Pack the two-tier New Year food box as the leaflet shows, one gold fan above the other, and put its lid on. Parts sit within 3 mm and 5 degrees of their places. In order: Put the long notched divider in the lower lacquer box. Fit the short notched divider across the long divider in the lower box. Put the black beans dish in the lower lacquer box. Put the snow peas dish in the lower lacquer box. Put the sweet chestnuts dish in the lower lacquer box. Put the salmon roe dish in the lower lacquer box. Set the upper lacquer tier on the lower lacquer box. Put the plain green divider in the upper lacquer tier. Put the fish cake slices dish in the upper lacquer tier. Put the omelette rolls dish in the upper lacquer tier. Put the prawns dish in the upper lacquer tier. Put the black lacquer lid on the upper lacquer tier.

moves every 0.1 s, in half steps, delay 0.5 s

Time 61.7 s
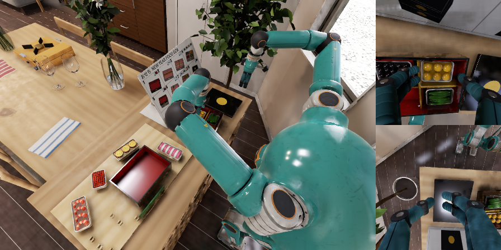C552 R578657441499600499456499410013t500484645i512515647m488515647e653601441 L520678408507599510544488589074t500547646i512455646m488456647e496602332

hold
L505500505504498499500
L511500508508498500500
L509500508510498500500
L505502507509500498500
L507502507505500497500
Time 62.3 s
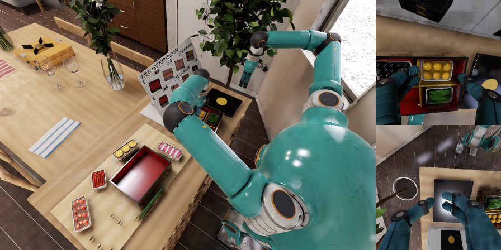C552 R578657441500600499456499410013t500484645i512515647m488515647e653601441 L520678408507599510544488589074t500547646i512455646m488455647e496603332

L508502512
L508502510
Lm500501500
hold
Li500500501
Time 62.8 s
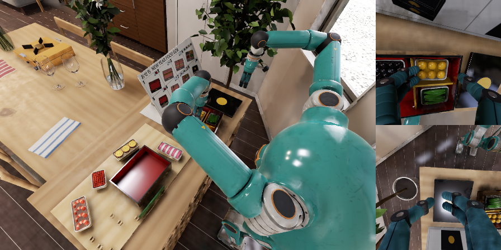C552 R578657441500600499456499410013t500484645i512515647m488515647e653601441 L523678410509598517543481588075t500547646i512455646m488454647e495603331

hold
Lm500502500
Li500501500
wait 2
L500492500i500501500
L497478495
L484458487500504500500
L468448475500508500500t500499500
L439458451498514502500m500499500
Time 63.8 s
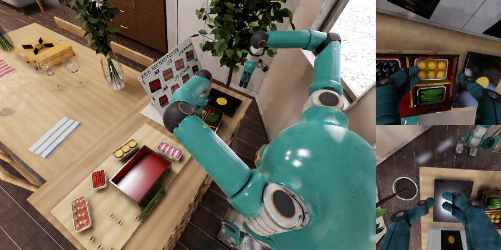C552 R578657441500600499456499410013t500484645i512515647m488515647e653601441 L524678411509598517543481588075t500546646i512454647m488455646e496603332

L413476427495518503500e451484429
L400492419495518503500e449490418
L399500416496518501500m500501500e453502421
L399504416495520503500i500501500m500501500e457506418
L399504416495520503500e465508421
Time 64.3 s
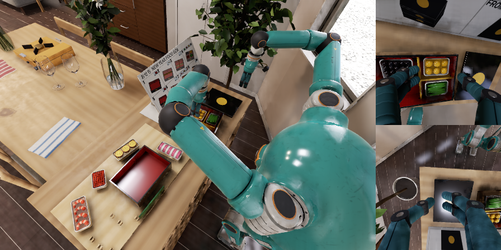C552 R578657441499600499456499410013t500484645i512515647m488515647e653601441 L519669407509598517546481586073t500546646i512455647m488456647e493599328

L400502419495520503500e472508427
L399506416495520503500e476512428
L400502419495520505500t500499500e483506431
L401504417495520505500e488506440
L401504417495520503500
